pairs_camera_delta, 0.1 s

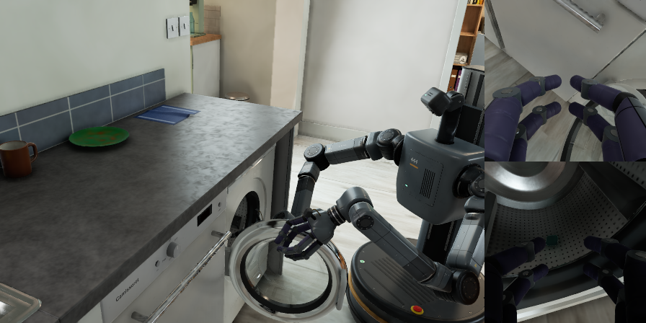R -11 346 1882, -72 36 59, 60 -12 79, 53, tips 22 -36 176, 22 36 176, -22 36 176, -22 -36 176. L 133 269 1311, -78 55 29, -16 -63 76, 11, tips 22 15 176, 22 -15 176, -22 -15 176, -22 15 176. Camera 1445, 3 -91 -41

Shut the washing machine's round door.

R: position x=+51 y=-7 z=+7 rotation rx=+0.4 ry=-2.2 rz=+1.4 thumb thumb_x=+0 thumb_y=+0 thumb_z=+0 index index_x=+0 index_y=+0 index_z=+0 middle middle_x=+0 middle_y=+0 middle_z=+0 ring ring_x=+0 ring_y=+0 ring_z=+0 | L: position x=+3 y=+0 z=+1 rotation rx=+1.4 ry=+0.5 rz=-1.0 grip=+1 thumb thumb_x=+0 thumb_y=+0 thumb_z=+0 index index_x=+0 index_y=+0 index_z=+0 middle middle_x=+0 middle_y=+0 middle_z=+0 ring ring_x=+0 ring_y=+0 ring_z=+0
